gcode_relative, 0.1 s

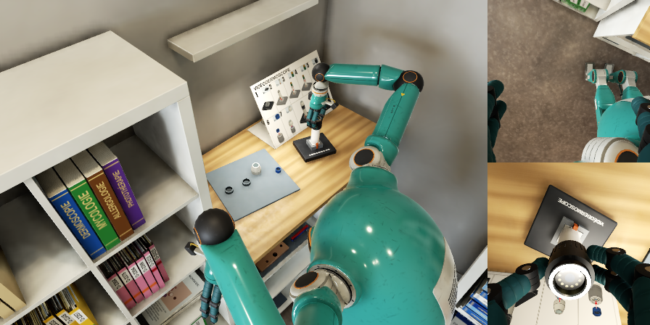R 356 -515 154, -1 0 -100, 19 98 0, 37, tips 0 -27 145, 12 26 147, -12 27 147. L 265 339 345, 1 -1 -100, 0 -100 1, 126, tips 0 75 145, 12 -74 147, -12 -74 147. Base. Camera 11 621 1120, 38 -59 -71, -87 -48 -6

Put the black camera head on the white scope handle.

T1 G91 G1 X-0.2 Y0.3 Z0.0 A0.4 B0.2 C-2.2 S21.8
